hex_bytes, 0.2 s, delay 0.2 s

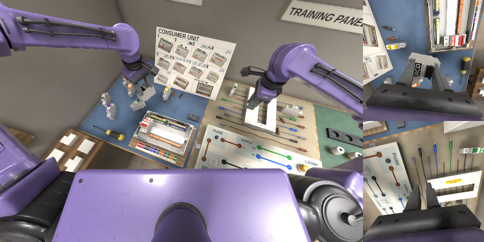R 297 431 290, 1 100 -1, 36 0 93, 18. L -170 429 378, 0 100 1, -62 1 -79, 44. Base. Head 0 64. Camera 621, 0 90 44, 100 0 0

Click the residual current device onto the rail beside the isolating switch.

800800800800800800CF69A19A185C7FC7FF6E0A31800800800800800
